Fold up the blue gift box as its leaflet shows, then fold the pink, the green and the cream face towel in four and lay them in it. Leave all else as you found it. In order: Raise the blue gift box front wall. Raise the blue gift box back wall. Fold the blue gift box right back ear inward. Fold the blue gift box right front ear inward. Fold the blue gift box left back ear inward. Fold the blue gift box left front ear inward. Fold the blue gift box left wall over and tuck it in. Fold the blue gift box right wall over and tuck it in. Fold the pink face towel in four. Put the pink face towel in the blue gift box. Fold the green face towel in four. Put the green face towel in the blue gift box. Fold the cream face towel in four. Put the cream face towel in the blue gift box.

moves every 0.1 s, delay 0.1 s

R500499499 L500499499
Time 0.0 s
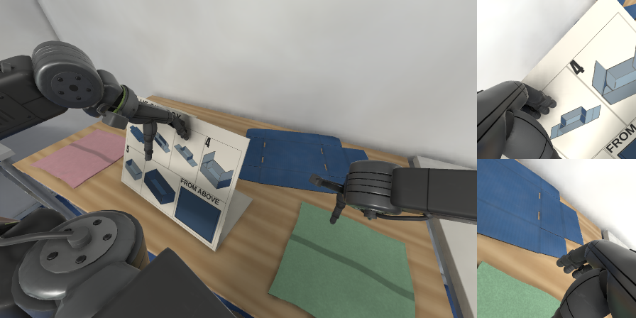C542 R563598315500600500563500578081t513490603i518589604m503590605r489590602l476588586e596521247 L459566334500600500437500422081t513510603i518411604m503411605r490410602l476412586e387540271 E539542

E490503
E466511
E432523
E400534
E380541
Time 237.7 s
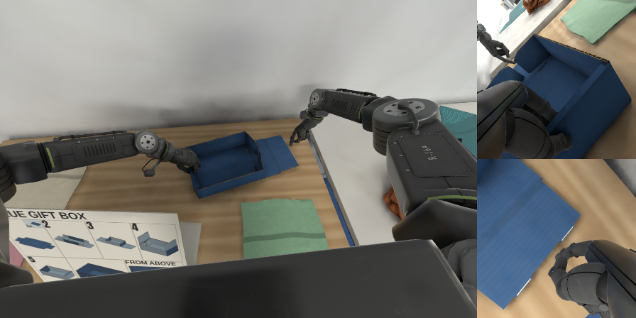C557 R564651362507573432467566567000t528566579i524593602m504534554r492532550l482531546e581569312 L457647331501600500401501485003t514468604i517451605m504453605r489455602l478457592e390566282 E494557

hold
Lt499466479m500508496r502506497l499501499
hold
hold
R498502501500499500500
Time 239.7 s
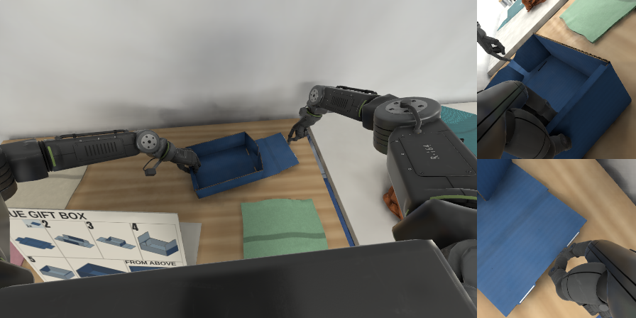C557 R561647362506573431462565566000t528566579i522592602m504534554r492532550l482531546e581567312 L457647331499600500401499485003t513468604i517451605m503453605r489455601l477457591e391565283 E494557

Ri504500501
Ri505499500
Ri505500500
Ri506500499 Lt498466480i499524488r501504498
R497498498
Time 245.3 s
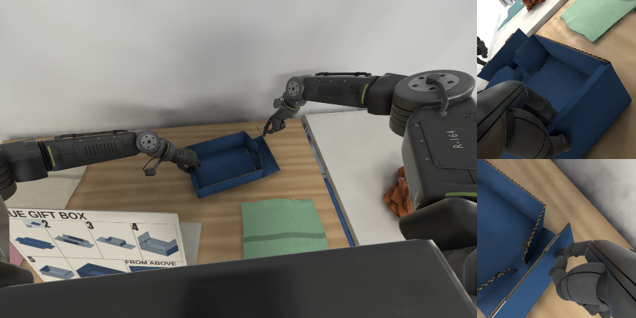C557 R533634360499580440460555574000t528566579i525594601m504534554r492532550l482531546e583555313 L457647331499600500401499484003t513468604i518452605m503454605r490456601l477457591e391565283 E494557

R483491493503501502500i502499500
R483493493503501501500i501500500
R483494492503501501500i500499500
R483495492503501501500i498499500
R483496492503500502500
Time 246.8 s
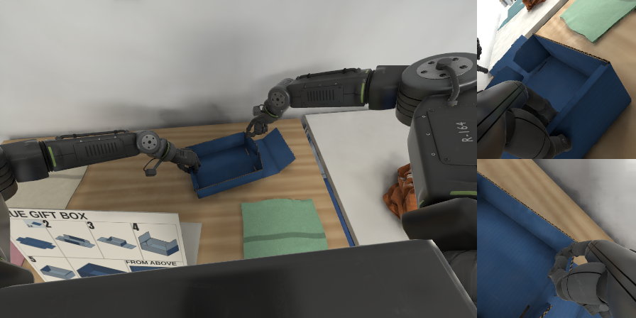C557 R516630352493586449461544580000t528566579i524593602m504534554r492532550l482531546e582549314 L457647331499600500401499484003t513468604i518452605m503454605r490455601l477457591e391565283 E494557

hold
hold
hold
R500500500
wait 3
Rt500498503i500501500m500500501
Rt500484516i498506497m500501512r500500504l500500501
Rt496449527i496512493m500517534r499505527l501498512
Rt488417514i494515490m499551542r497535547l498514537
Rt486420495i495512491m499573525r496570537l494551538
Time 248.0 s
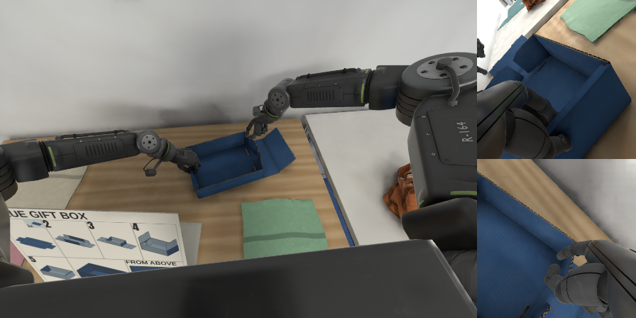C557 R516630353493586450460544581003t528551595i523598599m504535567r492531557l482530548e582549314 L457647331499600500401499484003t513468604i518452605m503454605r490455601l477457591e391565283 E494557

Rt490446485m499559506r497574513l491572515
Rt496476487r501549493l492562489
Rm500512494l498531482 Lr501502500l501501500
Rt499497496r501507495l501510490
Rt499501500i500498501m500502500r500501499l502502498
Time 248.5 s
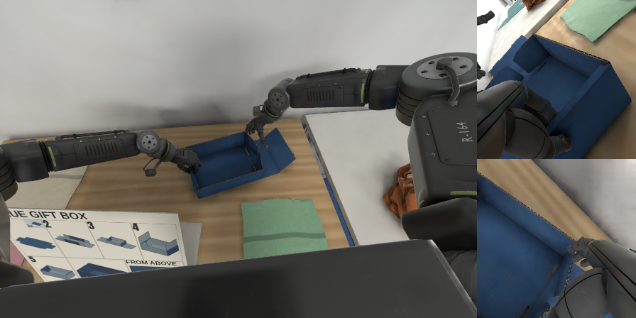C557 R516630353493586450460544581081t514469591i518610590m503607593r489608590l473602574e582549314 L457647331499600500401499484003t513468604i518452605m503454605r490455602l477457591e391565283 E494557

R501500500502500500500t499511509i500493506m500493506r500493506l503494507
R502500500504501499500t499511508i500488509m500489509r500488509l502490510
R502500500507501499500t499510507i500488509m500488509r500488509l502490510
R503500500509501498500t499507503i500486509m500488508r500487508l500489509
R503500500511501498500t500504502i500487507m500487506r500487505l500490507
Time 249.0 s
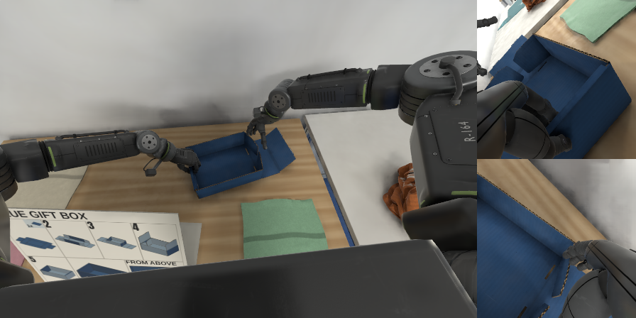C557 R516630353493588453461541583081t513479598i518600598m503600599r490600597l476596580e582548314 L457647331499600500401499484003t513468604i518452605m503454605r490455602l478458591e391565283 E494557

R504500501513502498500t500504502i500486505m500487504r500487503e507498497
R505501501514502498500t500505502i500493502m500495501r500495501e509501496
R505502501514502498500t500507503i500496500m500496500r500496501
R506503501515502497500t500508503i500499500m500497500
R506505501515502497500t500501500m500499500l500498501
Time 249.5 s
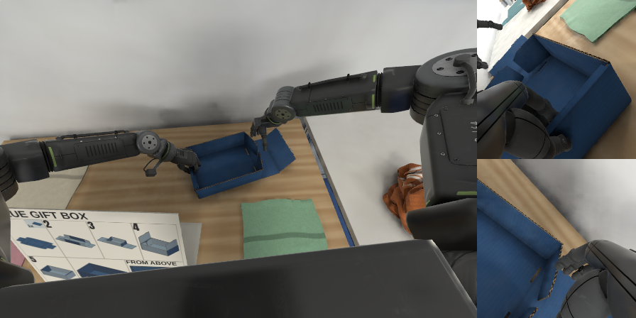C557 R518631354495595470465526590081t512487602i518584605m503587605r490586602l476586587e586547312 L457648331499600500401499484003t513468604i518452605m503454605r490455602l478458591e391566283 E494557

R508511501515502497500t500512503i500492502m500495501r500499500
R509519501515501498500t500499500i500499500m500499500l500502499
R509526500514500498500t500500501i500501500l500501499
R506531500512500498500t500497500i500504499e501529498
R503533499509500499500t500505501i500501500m500499500l500499501e496528500
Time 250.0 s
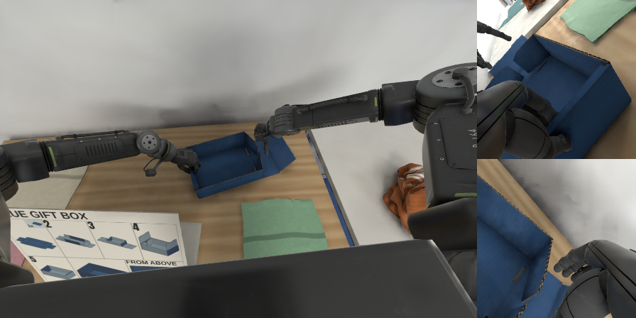C557 R522637355499600492467507594077t512493604i518581606m504583605r490584602l476586587e589552310 L457648331499600500401499484003t513468604i518452605m503454605r490455602l478458591e391566283 E494557

R501534499t500504501i500501500m499500500
R500532499m499500500l500499501
R500528500m500501500l501498501
R499520499
R499511499t500499499
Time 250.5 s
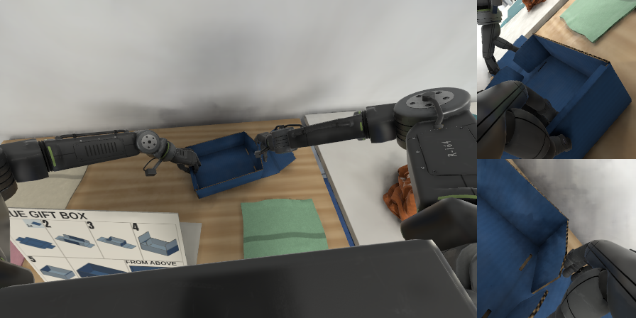C557 R523651356500600500467500594074t512496605i518583606m503583605r490584602l476585588e587563310 L457647331499600500401499484003t513468604i518452605m503454605r490455602l478458591e391565283 E494557

hold
hold
hold
hold
R495500498 Lt498466480r500503499l500502499
R490500496
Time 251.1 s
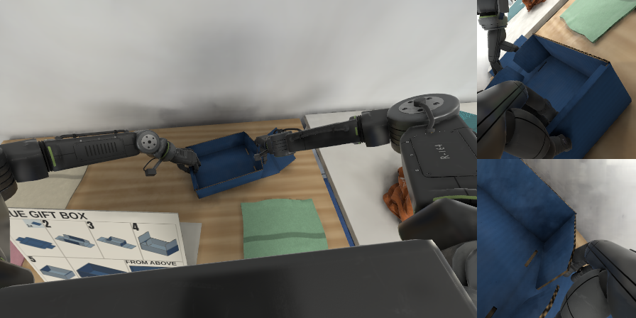C557 R522654355500600500467500595076t512495604i518584606m503583605r490584602l477584588e587565310 L457647331499600500401499484003t513468604i518452605m503454605r490455602l478458591e391565283 E494557

R485500494
R482500494
R481500493e484502507
R481500493e484501507
R482499493e486501506
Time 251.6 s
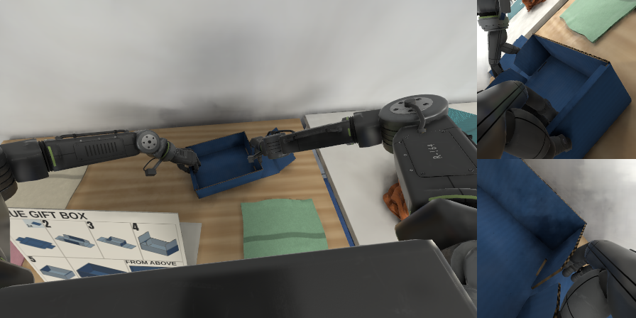C557 R517654354500600500467500594076t512495604i518583606m503583605r490584602l477584588e583566312 L457647331499600500401499485003t513469604i518452605m503454605r490456602l477458591e391565283 E494557

R484499494
R489499496
R494500498i501499499
R498500499
Rt501500501
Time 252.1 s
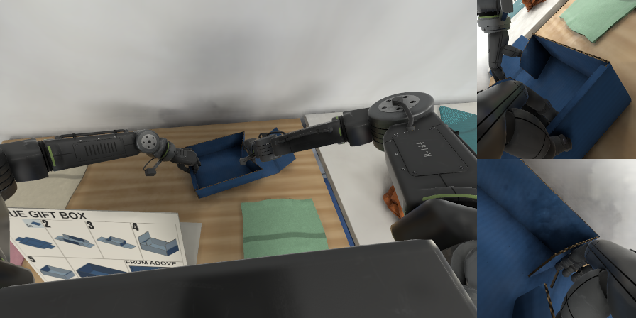C557 R511653352500600500467500595075t512495604i517583606m503583605r490584602l477584588e579567313 L457647331499600500401499485003t513469604i518452605m503454605r490456602l477458591e391565283 E494557

hold
Ri500501500
R499500499t501496499i500504501m500505500r500505500l499503498
R497500498t501489496i500513497m500510498r500511498l499508495 Lm501506498r500503499l502501499
R494500498t501481491i500520491m500515494r500515494l499513491
